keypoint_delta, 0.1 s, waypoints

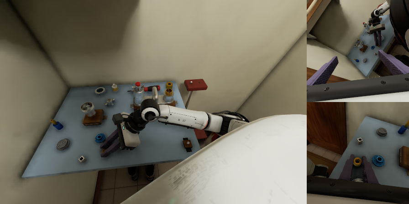R -194 474 169, -70 66 -27, -36 0 93, 24. L -341 167 -119, 17 38 91, 70 60 -38, 128. Base. Head -30 48. Camera 498, 0 74 67, 100 0 0

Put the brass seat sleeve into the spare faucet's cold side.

R501496500495498512503498491 L500500499500500500500501501 B500500500
